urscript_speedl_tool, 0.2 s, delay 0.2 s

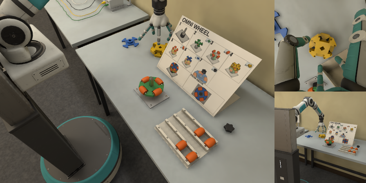R 101 613 922, 4 100 1, 51 -1 -86, 98, tips 0 -57 147, 112 -37 129, 34 46 147, -34 46 147, -113 -37 129. Base. Camera 711, -4 77 63, 100 5 0

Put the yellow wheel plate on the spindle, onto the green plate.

speedl(in_tool([0.001, -0.001, 0.008, -0.02, 0.00, 0.02]), a=5)
rq_move(96)
set_thumb([0.000, 0.000, 0.000])
set_index([0.000, 0.000, 0.000])
set_middle([0.000, 0.000, 0.000])
set_ring([0.000, 0.000, 0.000])
set_little([0.000, 0.000, 0.000])
set_base([0.000, 0.000, 0.00])
